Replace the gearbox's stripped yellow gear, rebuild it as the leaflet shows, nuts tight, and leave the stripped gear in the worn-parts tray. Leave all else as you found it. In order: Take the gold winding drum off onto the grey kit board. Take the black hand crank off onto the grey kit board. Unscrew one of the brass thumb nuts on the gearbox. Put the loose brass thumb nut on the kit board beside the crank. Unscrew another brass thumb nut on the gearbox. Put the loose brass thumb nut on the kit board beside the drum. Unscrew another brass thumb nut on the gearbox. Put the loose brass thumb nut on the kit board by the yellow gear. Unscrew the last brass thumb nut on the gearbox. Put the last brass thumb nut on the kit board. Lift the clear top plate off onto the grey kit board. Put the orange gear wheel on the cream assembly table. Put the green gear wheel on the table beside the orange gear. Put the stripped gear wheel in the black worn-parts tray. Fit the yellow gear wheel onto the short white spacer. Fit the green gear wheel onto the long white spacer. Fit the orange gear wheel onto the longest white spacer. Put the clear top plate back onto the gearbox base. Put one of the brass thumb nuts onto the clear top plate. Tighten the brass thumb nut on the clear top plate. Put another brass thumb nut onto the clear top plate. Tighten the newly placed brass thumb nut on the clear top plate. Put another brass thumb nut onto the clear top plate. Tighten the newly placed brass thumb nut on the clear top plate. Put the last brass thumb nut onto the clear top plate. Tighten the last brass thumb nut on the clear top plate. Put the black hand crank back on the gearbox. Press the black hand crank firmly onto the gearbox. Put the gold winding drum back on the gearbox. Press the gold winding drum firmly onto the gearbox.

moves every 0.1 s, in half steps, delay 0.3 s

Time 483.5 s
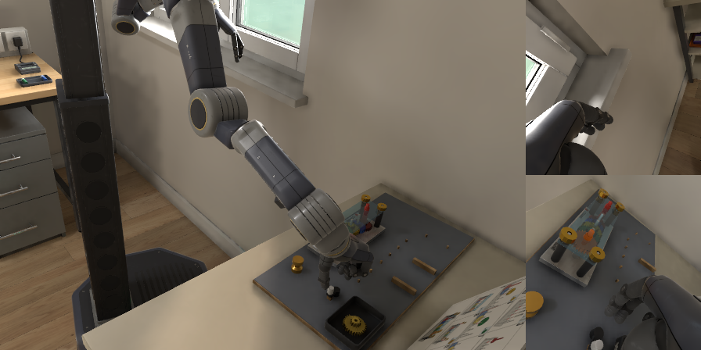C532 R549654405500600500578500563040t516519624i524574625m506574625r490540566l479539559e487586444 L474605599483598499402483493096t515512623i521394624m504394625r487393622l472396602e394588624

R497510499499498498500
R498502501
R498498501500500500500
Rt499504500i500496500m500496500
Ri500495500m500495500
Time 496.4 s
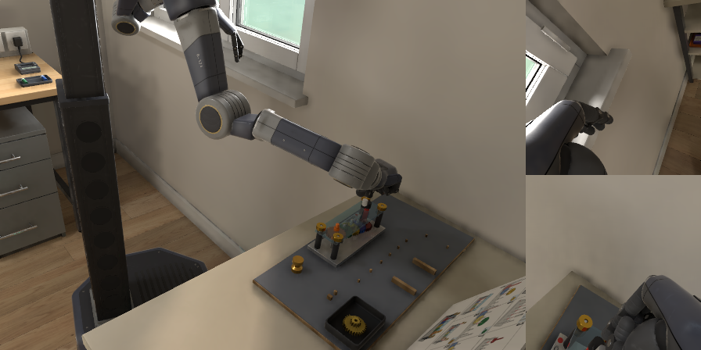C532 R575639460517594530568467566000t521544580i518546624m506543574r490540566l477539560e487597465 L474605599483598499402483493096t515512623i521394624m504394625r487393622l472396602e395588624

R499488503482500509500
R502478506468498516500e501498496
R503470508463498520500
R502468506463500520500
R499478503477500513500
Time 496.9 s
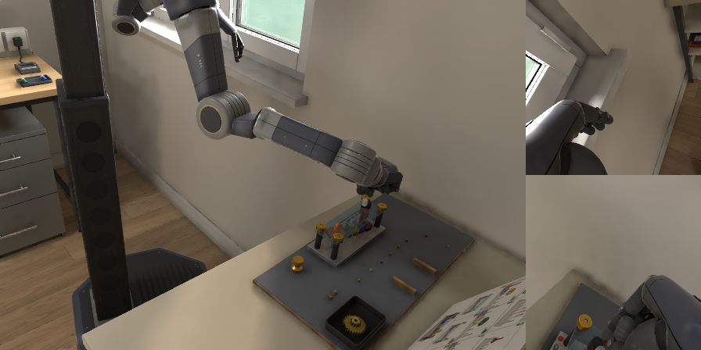C532 R575637460512597521569476569000t521544580i518547624m506543574r490540566l477539560e487597465 L474605599483598499402483492096t515512623i521394624m504394625r487393622l472396602e395588624

R498492501
hold
hold
Rt500500502i499504501m500500501
Rt499499516i499518504m499501512
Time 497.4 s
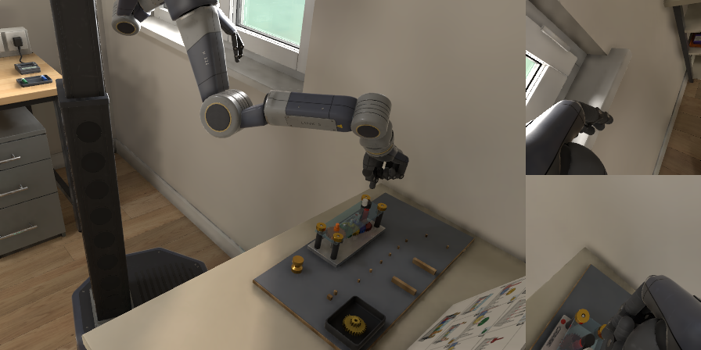C532 R576632460500600500570500572000t521544580i518547624m506543574r490540566l477539560e489596464 L474605599483598499402483493096t515512623i521394624m504394625r487393622l472396602e395588624

Rt497482537i501538504m499514534
Rt495454541i505550500m499544547l501500500
Rt495448527i505543497m501558537
Ri503527495m501547517l501500500
Rt499481498i503514497m501526502
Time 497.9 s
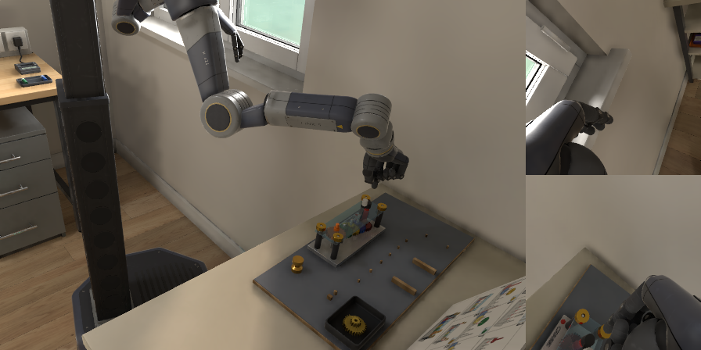C532 R576632460500600500570500572007t519537607i517570629m505548598r490540566l478539560e490596464 L474605599483598499402483493096t515512623i521394624m504394625r487393622l472396602e395588624

hold
Ri502503499
R496498499t500503501i501497501m500498500
R482498485500506500500t500511501i500486501m500489500
R463500469500516500500t500516501i500485501m500488500
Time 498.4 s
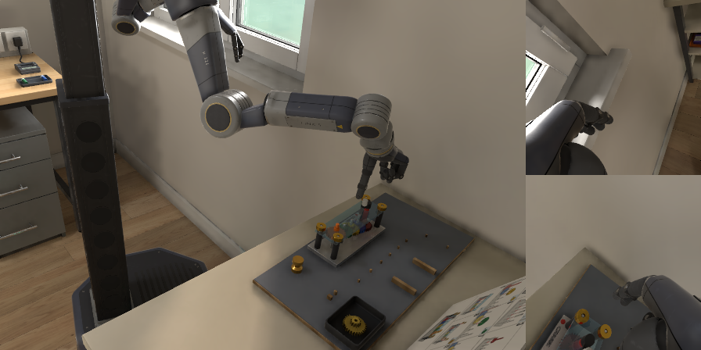C532 R576632460500600500570499572096t515488623i523605624m506606625r490540566l478539560e490596464 L474605599483598499402483493096t515512623i521394624m504394625r487393622l472396602e395588624

R451500460500522500500i500489500m500489500
R448498457500524500500t500510500i500489500m500488500
R448498457500524500500t500513500i500488500m500488500
R448500457500524500500t500515500i500489500m500488500
R448500457500526500500i500488500m500488500
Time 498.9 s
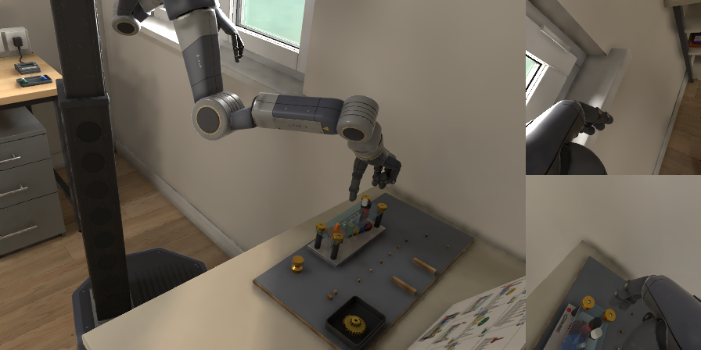C532 R568632453500600501578499562073t515504624i524590626m506593625r490540566l478539560e482600467 L474605599483598499402483493096t515512623i521394624m504394625r487393622l472396602e395588624

R448500457499528503500t500510500i500495500m500488500
R448498457499530503500t500502500i500494500m500495500
R450498457500532500500t500502500i500496500m500495500
R449500455500532500500t500499500i500498500m500499500
R447500455500530500500t500507499i500497499m500495499r500500499l501500499
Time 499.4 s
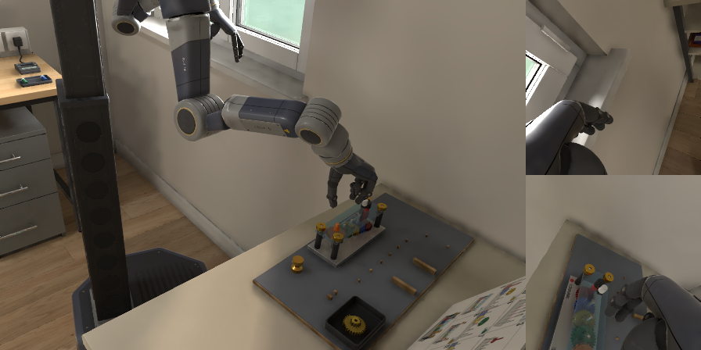C532 R553632441500600500592500540038t515521625i524574626m506573626r490540566l478539560e472603472 L474605599483598499402483493096t515512623i521394624m504394625r487393622l472396602e395588624

R450502457500532500500t499500500i500499500m500499500r500501500l501500500
R450506457500532500500t500507499i500496499m500496499r500500499l500500499
R455520463500530500500t500499500i500501500m500501500r500500501l500500501
R462536467498528501500i500501500
R475552477498528501500
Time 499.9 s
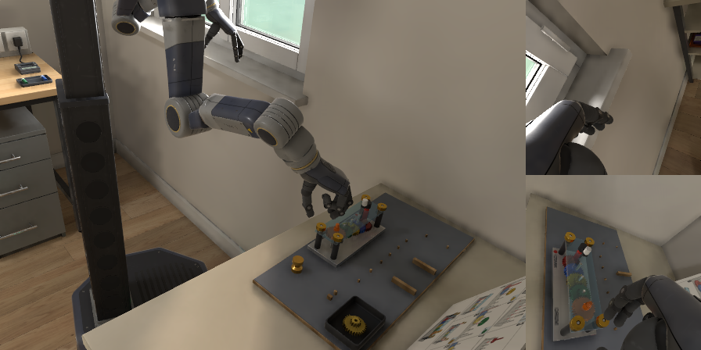C532 R540633429501600500599499510031t515524624i524569625m506570625r490540566l479539559e466605479 L474605599483598499402483493096t515512623i521394624m504394625r487393622l472396602e395588624

R486560490500526500500t500499500
R493558498500524500500
R497552499500524500500
R498536501500524500500
R498518501500522500500
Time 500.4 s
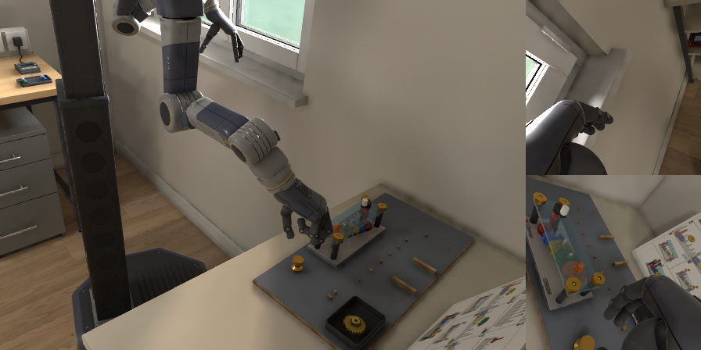C532 R532645423500600500599500483031t515524624i524570625m506570625r490540566l479539560e462606486 L474605599483598499402483493096t515512623i521394624m504394625r487393622l472396602e395588624

R499508498497514499500
hold
R498500501500500500500
R498498501
hold
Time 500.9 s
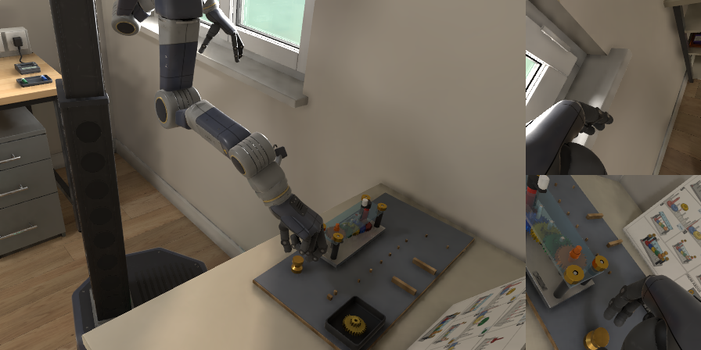C532 R532653423501600500594499466031t515524624i524570625m506570625r490540566l479539560e459606489 L474605599483598499402483493096t515512623i521394624m504394625r487393622l472396602e395588624

hold
hold
R497514499
R497528499
R497526499
R499516498500502500500
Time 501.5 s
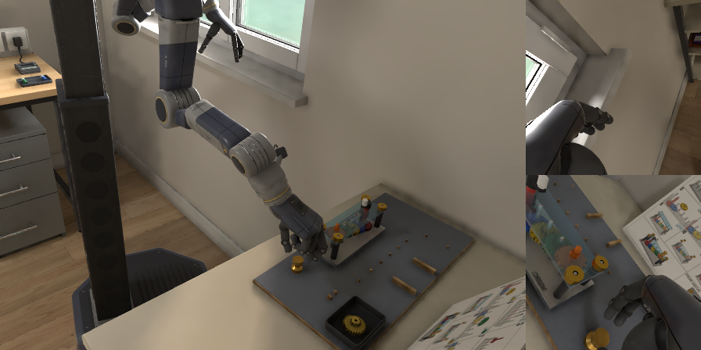C532 R532654423500600500594500466031t515524624i524570625m506570625r490540566l479539560e459606489 L474605599483598499402483493096t515512623i521394624m504394625r487393622l472396602e395588624

hold
R498500501500500500500
hold
Rt500504500i500496500m500496500
hold
Rt500504500i500495500m500496500
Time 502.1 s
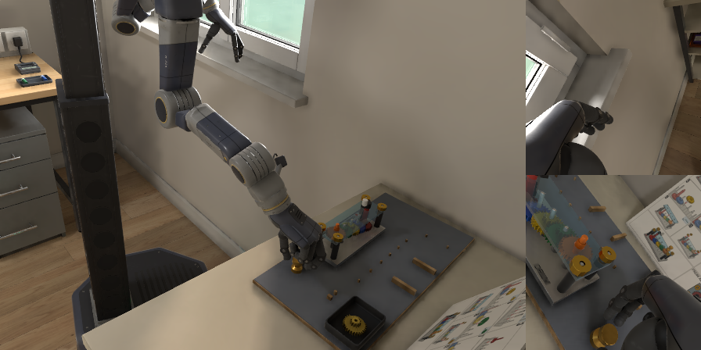C532 R532658423500600500594500466031t515524624i524570625m506570625r490540566l479539560e459606489 L474605599483598499402483493096t515512623i521394624m504394625r487393622l472396602e395588624

Rt500503500i500495500m500495500
Rt500503500i500495500
Rt500503500i500495500m500495500
Rt500499500i500499500m500495500
Rt500503499i500498499m500499499r500500499l500500499
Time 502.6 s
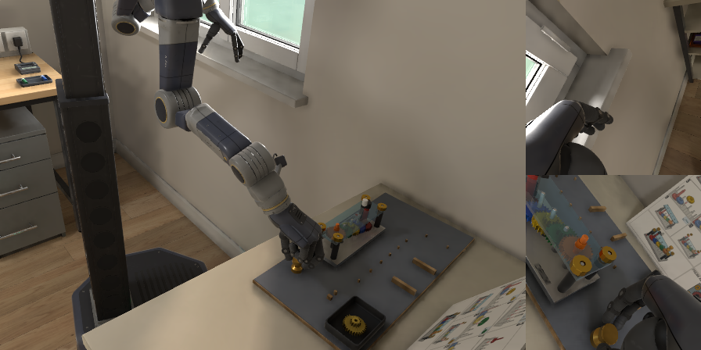C532 R532658423500600500594500466020t515528624i524563625m506564625r490540566l479539560e459606489 L474605599483598499402483493096t515512623i521394624m504394625r487393622l472396602e395588624

Rt501511497i499496498m500497498r500500497l500500498
Rt501513497i499495499l501500497
R497492499m500496498r500500497
R497476499i499494498m500495498r500500497l501501497
R499454498t500511497i499492498m500493498r500500497
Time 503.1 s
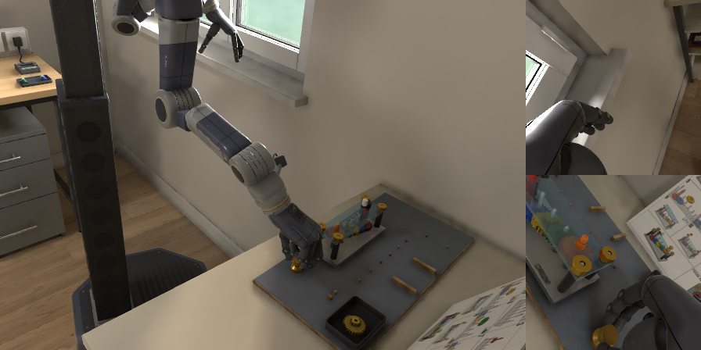C532 R532658423500600500594500466017t516530624i524562625m506562625r490540564l479539558e459606489 L474605599483598499402483493096t515512623i521394624m504394625r487393622l472396602e395588624

R500432500r500500497l500500498
R503416503t501512497i499493498r500500497l500500498
R512408510t501513496l500500498
R532418524t501515496i498492497m500493497r500501497l500501498
R554442544t501516495m500492497l500501498
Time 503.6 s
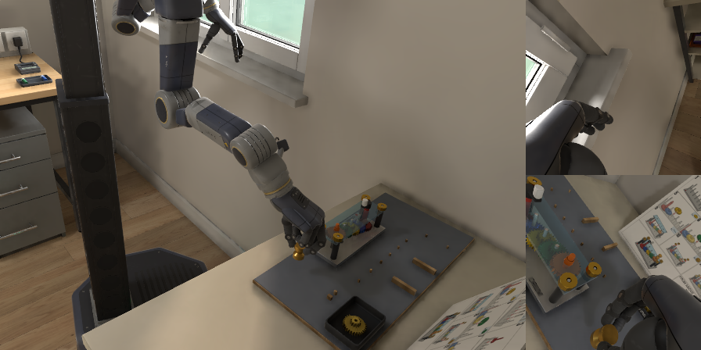C532 R533643423500600500594500466016t515530624i524561626m506562625r490540560l479539554e460606488 L474605599483598499402483493096t515512623i521394624m504394625r487393622l472396602e395588624

R570470557
R578490561r499501499l500501499
R563512549t502516495l500501499
R536534529
R515536512r500502499
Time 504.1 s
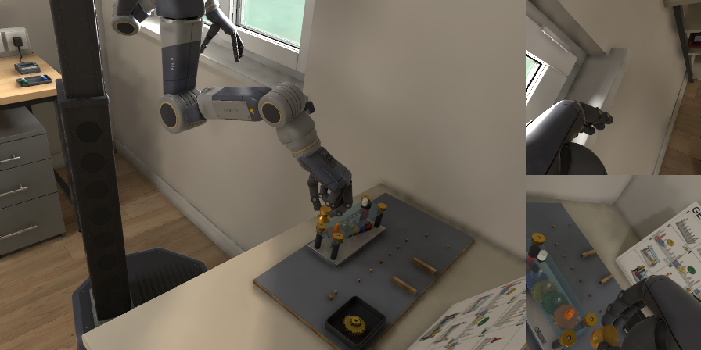C532 R549630435500600500594500466016t515530624i523561625m506562625r490541557l478541552e464605483 L474605599483598499402483493096t515512623i521394624m504394625r487393622l472396602e395588624

R501524504
R498512501
hold
hold
hold
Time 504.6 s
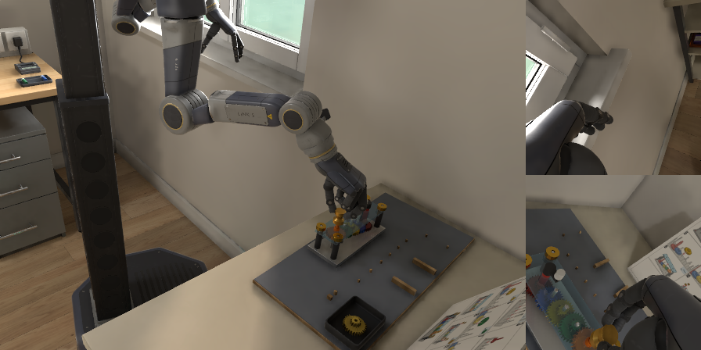C532 R554637439500600500594500466016t515530624i523561625m506562625r490543556l478541551e464606483 L474605599483598499402483492096t515512623i521394624m504394625r487393622l472396602e395588624

R498500501
R498502501
R498504501
R498504501
R497506499
R499506498
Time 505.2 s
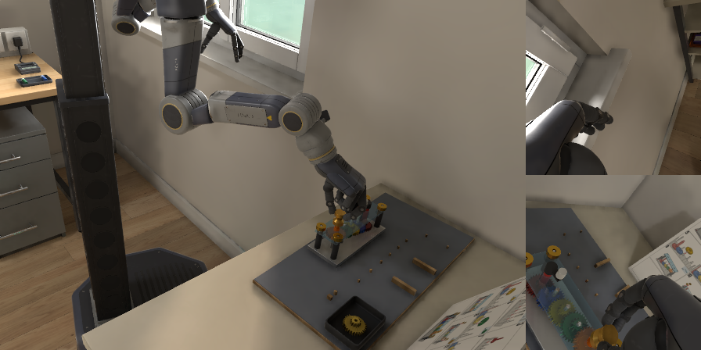C532 R554638440500600500594500466016t515530624i523561625m506562625r490543556l478541551e464606484 L474605599483598499402483493096t515512623i521394624m504394625r487393622l472396602e395588624

hold
R498500501
hold
hold
R497502499
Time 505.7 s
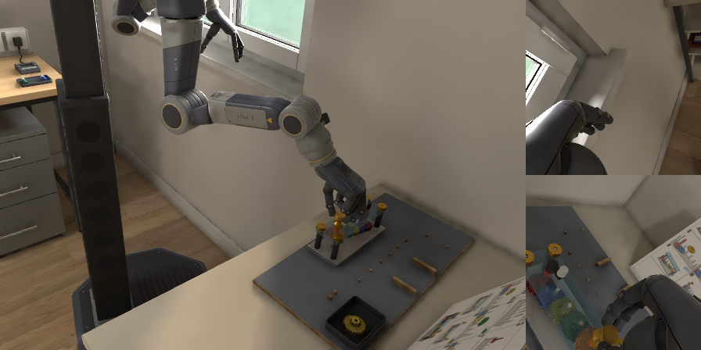C532 R554639440500600500594500466016t515530624i523561625m506562625r490543556l478541551e464606484 L474605599483598499402483493096t515512623i521394624m504394625r487393622l472396602e395588624

R497504499t501512497i499494498m499494497
Rt500504499i500498499m500498499
Rt500499500i500501500m500501500
Rt500498500i500502500m501502500
Rt500497500i500503500m500503500
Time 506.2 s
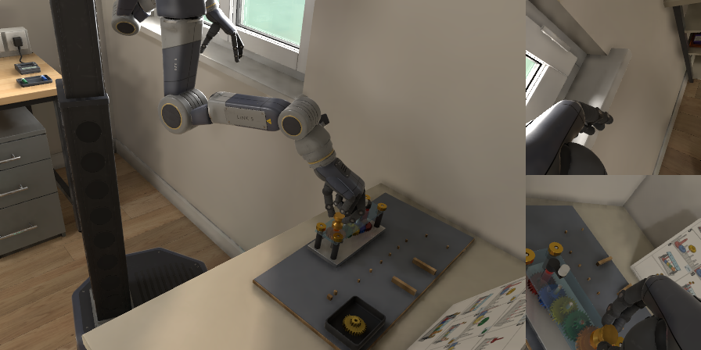C532 R554640440500600500594500466017t515530624i523561625m506562625r490543556l478541551e463606484 L474605599483598499402483493096t515512623i521394624m504394625r487393622l472396602e395588624

Rt500496500i500504500m500504500
Rt500495500i500507500m500506500r500498503l500500503
Rt500498500r500497504l500499503
Rr500499505l501498506
Ri500501500r500499503l500499504
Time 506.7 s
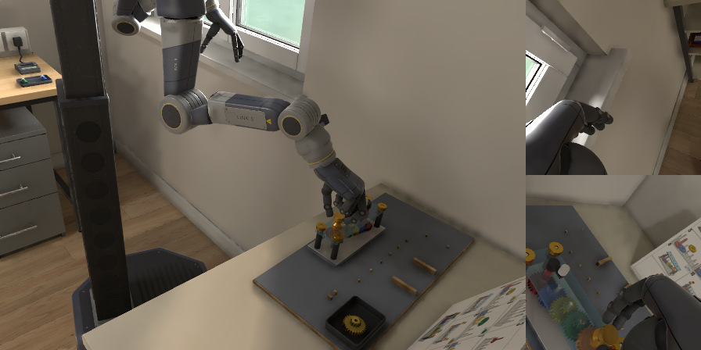C532 R554640440500600500594500466027t515525624i524566625m506567625r490543556l478541551e463606484 L474605599483598499402483493096t515512623i521394624m504394625r487393622l472396602e395588624

hold
R499490498r500500502l500500502
R499480498r500500502
R498474501r500500502
R498472501r500500502l501500501
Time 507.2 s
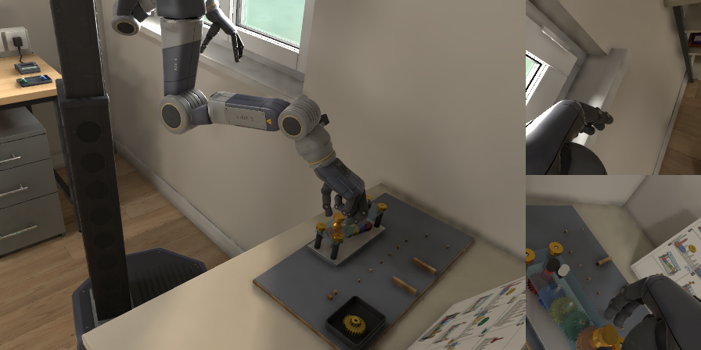C532 R554639440500600500594500466031t515524624i524570625m507570625r490540562l478540557e464606484 L474605599483598499402483493096t515512623i521394624m504394625r487393622l472396602e395588624

R497482499r500500502
R497492499r500500502
Rl500499501
hold
hold
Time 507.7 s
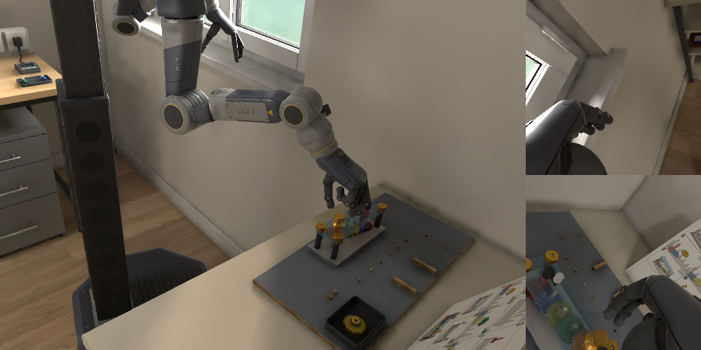C532 R554634440500600500594500466031t515524624i524570625m507570625r490540565l479540559e465605483 L474605599483598499402483493096t515512623i521394624m504394625r487393622l472396602e395588624

Rt515505500i501511501m500505502r500500502
Rt540525492i502535497m500523504r500498515l500500504
Rt550545477i503555486m499557496r496523547l497508530
Rt536559461i502558473m498571479r493574548l487543544
Rt502560455i501536478m498551479r492604513l480575525
Rt489539469m498523485r496582485l481571499
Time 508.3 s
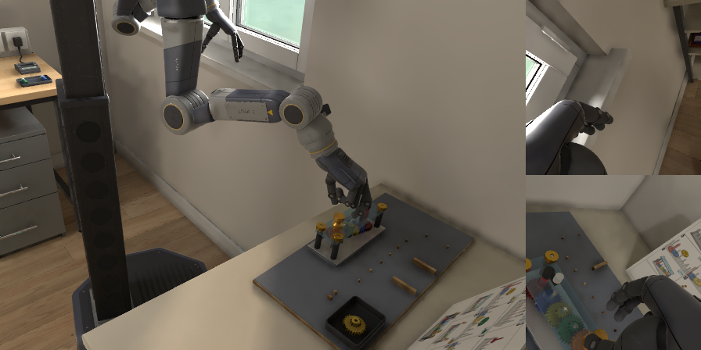C532 R554634440500600500594500466040t554545618i526603623m507596630r490539586l480538568e465605483 L474605599483598499402483493096t515512623i521394624m504394625r487393622l472396602e395588624

Rt492515488i500506494m499509491r500529486l494539487
Rt501497503i496494506m499498502r501502498l500514489
Rt498484511i490463524m499457518r501479513l502498501
Rt487472514i490428528m500410504r504431511l507462513
Rt474461508i495421516m502405466r506407477l515427496
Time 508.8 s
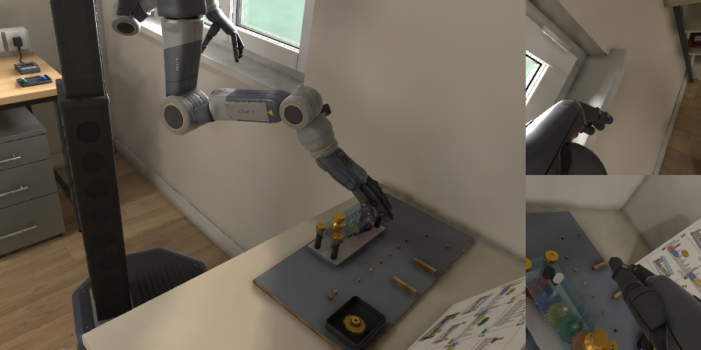C532 R554634440500600500594500466029t562600576i526640601m504649607r483638605l459617591e465605483 L474605599483598499402483493096t515512623i521394624m504394625r487393622l472396602e395588624

Rt466460495i499447502m503442451r506427451l516430468
Rt474469492i501478497m502482466r503470453l506461457
Rt485483493i500496499l504491473
Rt494494496i500498499m500499495r500500493l503500491
R497500499501498497500t497499498i500497499l501500497
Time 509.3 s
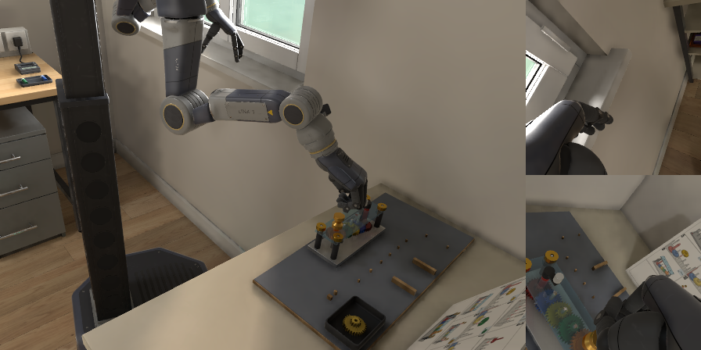C532 R554634440500600500594500466000t529551585i517551625m506544579r490540573l475538569e465605483 L474605599483598499402483493096t515512623i521394624m504394625r487393622l472396602e395588624

R496502499499490481500t499499499
R491502499500480464500
R488502496501478455500t499500499
R489500493501480457500
R492502495501488474500
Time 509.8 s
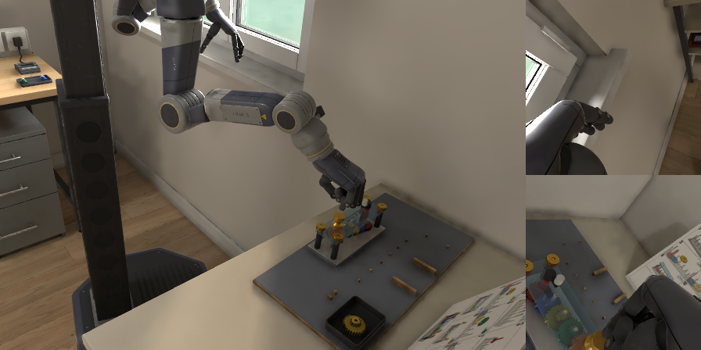C532 R554635440514599501596487473000t522544581i517547624m506543574r490540566l478539559e460606487 L474605599483598499402483493096t515512623i521394624m504394625r487393622l472396602e395588624

R497500497500496489500
R500500500
hold
hold
R497506499
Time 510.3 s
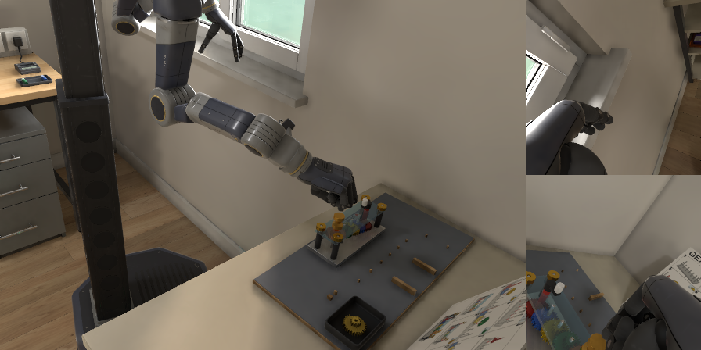C532 R554634439534594503593467482000t521544580i517547624m506543574r490540566l478539559e456605491 L474605599483598499402483493096t515512623i521394624m504394625r487393622l472396602e395588624

R499514498501500502500
R500514500
R500510500
R497510499
R497508499
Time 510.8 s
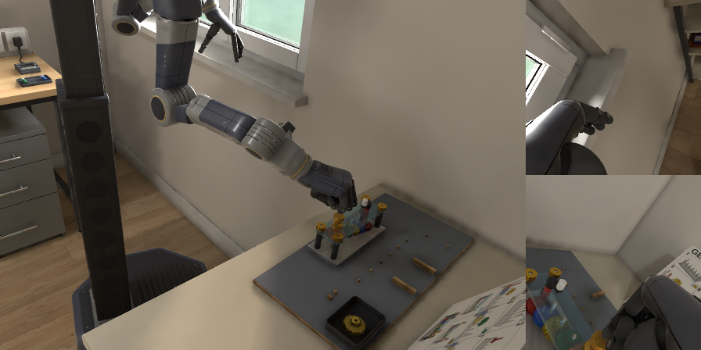C532 R554637439533594503593468482000t521544580i517547624m506543574r490540566l478539559e456605491 L474605599483598499402483493096t515512623i521394624m504394625r487393622l472396602e395588624

R496510499
R496514501
R496518499
R496522499i500501501
R496524499
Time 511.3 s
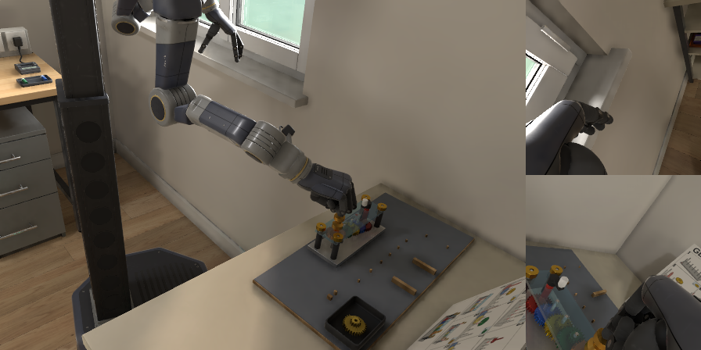C532 R554638439534594503593467482000t521544580i517548625m506543574r490540566l478539559e456605491 L474605599483599498402483493096t515512623i521394624m504394625r487393622l472396602e395588624

R494528502i500499500
R494532500i500499500
R494536500
R496536499i500496499
Ri501494498
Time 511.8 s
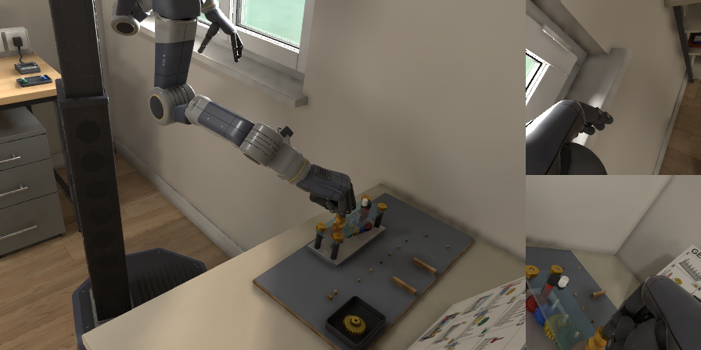C532 R553639439536593503592465482000t521544580i516553626m506543574r490540566l478539559e456605492 L474605600483599498402483493096t515512623i521394624m504394625r487393622l472396602e395588624

R500528500
R500520500i501493498
R500512500502500506500i501495498
R500506500i501494498
R498496501i501493498
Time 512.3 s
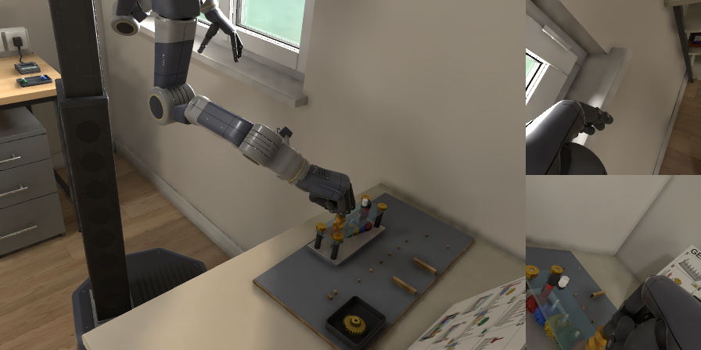C532 R554639439536593503592465482000t521544580i517552626m506543574r490540566l478539559e456605492 L474606600483599498402483493096t515512623i521394624m504394625r487393622l472396602e395589624

R498488501i500497499
R497482499i500497499
R497478499i500502501
R497484499i500503501
hold
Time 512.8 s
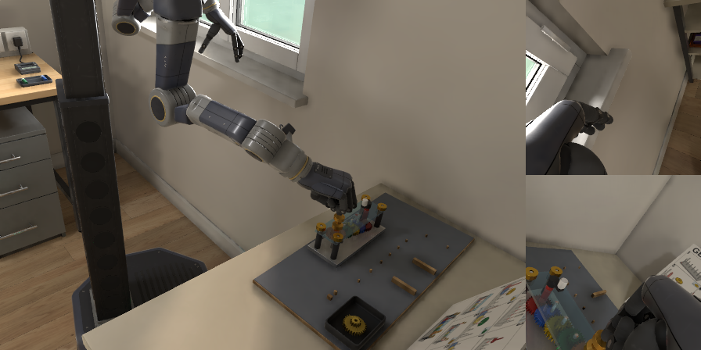C532 R554636439534594503593467482000t521544580i518545623m506543574r490540566l478539559e456605491 L474605599483598499402483493096t515512623i521394624m504394625r487393622l472396602e395589624

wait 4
R499500498
hold
hold
hold
R496468499499500504500
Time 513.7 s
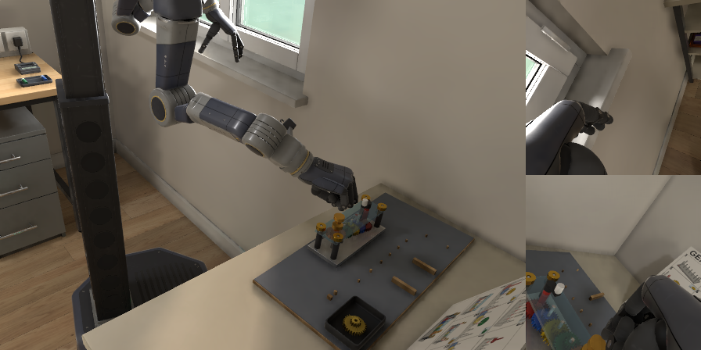C532 R554635439534594503593467482000t521544580i518546624m506543574r490540566l478539559e457605491 L474605599483598499402483493096t515512623i521394624m504394625r487393622l472396602e395588624

R490436497499500509500
R476418494497500516500
R461412491498498524500
R446416486498498529500e536498453
R436426483498500530500e536496446
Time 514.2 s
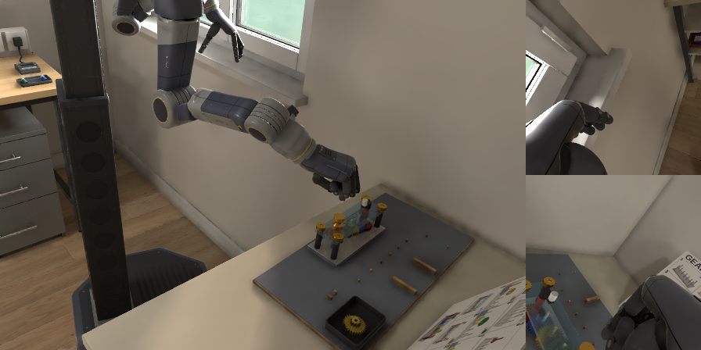C532 R551623438527596502595474482000t521544580i518546624m506543574r490540566l478539559e459606488 L474605599483598499402483493096t515512623i521394624m504394625r487393622l472396602e395588624

R438438482498500529500e536492446
R451450488498498524500
R472470493499498515500
hold
hold
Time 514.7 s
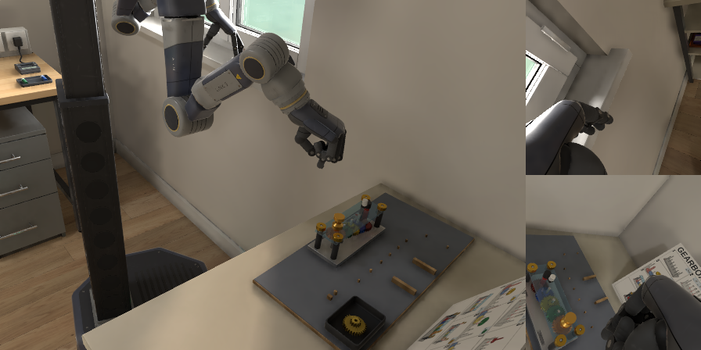C532 R536604435503600500599497483000t521544580i518546624m506543574r490540566l478539559e468604476 L474605599483598499402483492096t515512623i521394624m504394625r487393622l472396602e395588624

hold
Ri499502501
Rt500501508i498510503m500500504r500500501
Rt498493528i498528505m499502521r500499513l501498506
Rt496469542i500541503m498523542r499507537l500500526
Rt495451535i504546498m498555545r498544553l497525546
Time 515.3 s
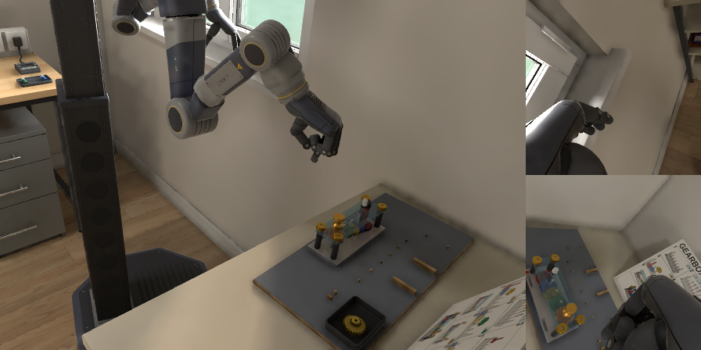C532 R535603434500600500599500484000t521544580i517547624m506543574r490540566l478539559e469604474 L474605599483598499402483493096t515512623i521394624m504394625r487393622l472396602e395588624

Rt496452516i503532496m499553529r498561542l493559538
Ri502519496m500536509r499553518l494563516
Rt499487497i502508498m500518500r500528501l498541497
Rr500513498l500516494
Rl500505497
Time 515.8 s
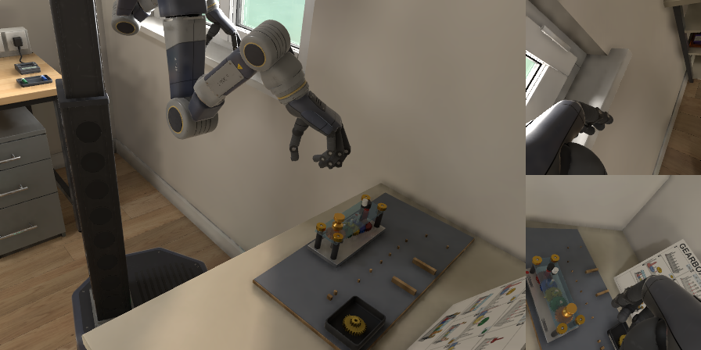C532 R535603434500600500599500484087t516496625i519601626m504594626r488587624l473576609e469604474 L474605599483598499402483493096t515512623i521394624m504394625r487393622l472396602e395588624

hold
hold
hold
hold
hold
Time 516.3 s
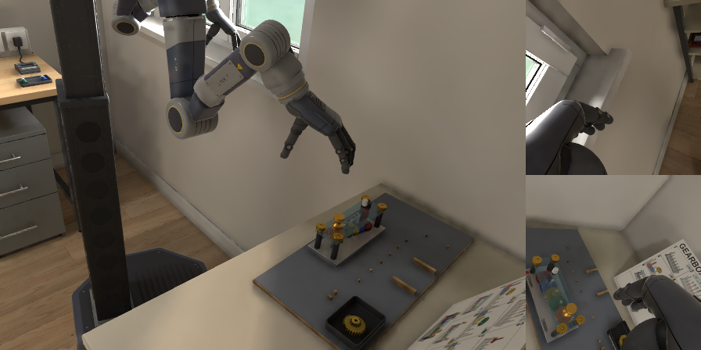C532 R535603434500600500599500484096t515488623i521604625m504606626r488606622l472604602e469604474 L474605599483598499402483493096t515512623i521394624m504394625r487393622l472396602e395588624

hold
hold
hold
hold
hold
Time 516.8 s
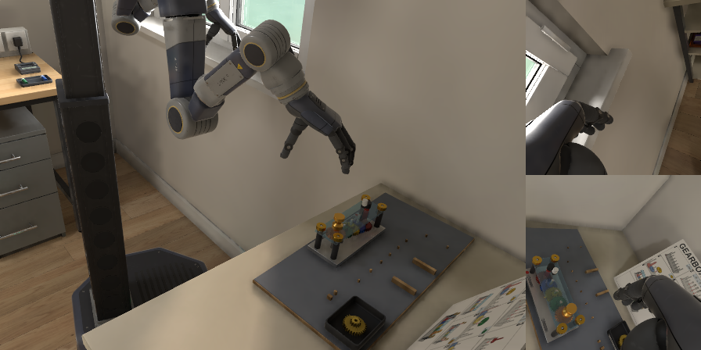C532 R535603434500600500599500484096t515488623i521604625m504606626r488607622l472604602e469604474 L474605599483598499402483493096t515512623i521394624m504394625r487393622l472396602e395588624

hold
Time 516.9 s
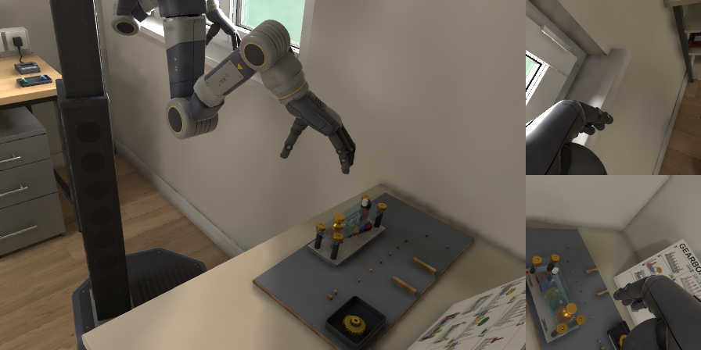C532 R535603434500600500599500484096t515488623i521604625m504606626r488607622l472604602e469604474 L474605599483598499402483493096t515512623i521394624m504394625r487393622l472396602e395588624

hold
hold
hold
hold
hold
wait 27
done
